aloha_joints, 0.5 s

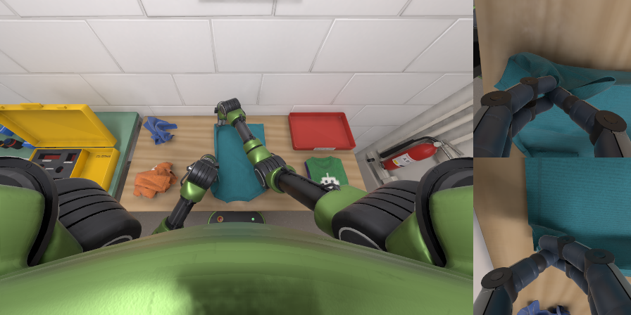R joints -26 29 65 2 -48 -161, 654 104 67, 0 28 -96, -98 -21 -6, 0, tips 0 0 142, 12 -4 144, -12 3 147. L joints -35 -25 142 -24 -83 -146, 314 113 136, 0 0 -100, 100 5 0, 0, tips 0 5 145, 12 -5 146, -12 -5 145. Torso joints 657. Base. Head 0 66. Camera 92 1 839, 40 0 -91, 0 -100 0
[-0.610, -0.444, 2.470, -0.412, -1.454, -2.554, 0.00, 0.000, 0.005, 0.145, 0.012, -0.005, 0.146, -0.012, -0.005, 0.145, -0.458, 0.512, 1.132, 0.043, -0.844, -2.817, 0.00, 0.000, 0.000, 0.142, 0.012, -0.004, 0.144, -0.012, 0.003, 0.147, 0.657, 0.000, 0.000, 0.000, 0.001, 1.153]

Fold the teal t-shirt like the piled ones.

[-0.789, -0.344, 2.353, -0.344, -1.397, -2.644, 0.00, 0.000, -0.025, 0.124, 0.012, 0.019, 0.132, -0.012, 0.018, 0.132, -0.340, 0.427, 1.207, 0.250, -0.799, -2.801, 0.00, 0.000, 0.025, 0.125, 0.012, -0.022, 0.132, -0.012, -0.024, 0.131, 0.657, 0.000, 0.000, 0.000, 0.002, 1.153]
